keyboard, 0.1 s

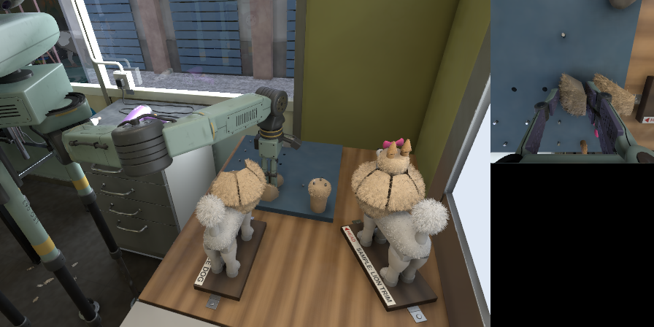R 44 579 749, 0 100 0, -32 0 -95, 45. Base. Camera 631, -4 57 82, 100 7 0

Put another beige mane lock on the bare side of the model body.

> f2
